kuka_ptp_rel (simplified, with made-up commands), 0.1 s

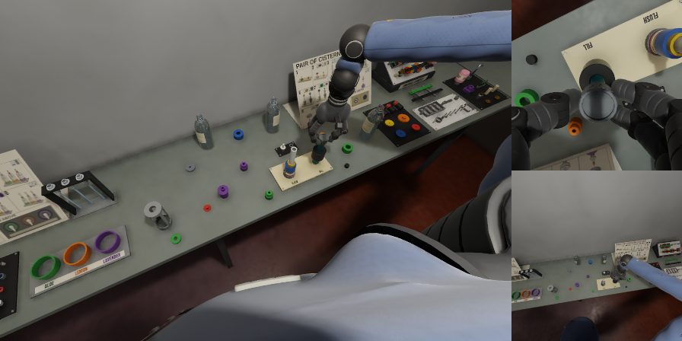R joints 89 70 -109 114 -72 -9 65, 600 -491 180, 0 0 -100, 38 92 0, 28, tips 0 -26 177, 15 24 178, -15 24 178. Torso joints 908. Base. Head -21 57. Camera 122 -36 890, 51 -19 -84, -36 -93 0

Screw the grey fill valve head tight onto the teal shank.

PTP_REL {A1 -0.09, A2 -0.08, A3 0.07, A4 -0.04, A5 -0.12, A6 0.01, A7 10.32}
GRIP(13.0)
